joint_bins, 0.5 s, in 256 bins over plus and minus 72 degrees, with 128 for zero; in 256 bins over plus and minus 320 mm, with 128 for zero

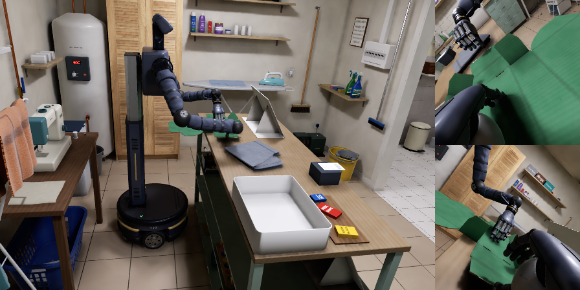R joints 20 49 -22 74 124 -85 -96, 456 -277 67, 2 57 -82, 2 82 57, 45, tips 15 17 125, 21 77 125, 4 77 125, -12 77 122, -28 79 109. L joints 23 16 -33 96 57 -81 -52, 451 25 14, 2 -4 -100, -2 100 -4, 96, tips 15 15 122, 21 -106 124, 4 -107 125, -13 -107 122, -28 -104 102. Torso joints 781. Base. Camera 2 -2078 769, 20 90 -40, 98 -19 7

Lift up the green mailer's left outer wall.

127 123 127 119 125 127 120 119 128 128 128 128 128 128 128 128 128 128 128 128 128 128 128 128 128 128 128 128 128 128 241 128 128 128 128 128 128 128 128 128 128 128 128 128 128 128 128 128 128 128
